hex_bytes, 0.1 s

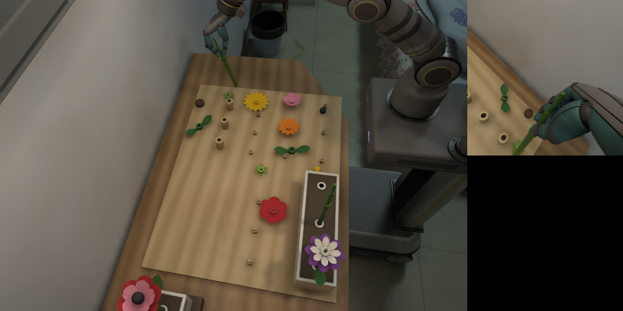R -87 647 765, 17 96 -24, -98 18 3, 4, tips 12 31 104, 18 46 106, 4 47 105. Base. Camera 878, -6 85 53, 100 7 0

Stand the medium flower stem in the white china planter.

8477DE7D9800800800FFF800800800800800800800800800800800800
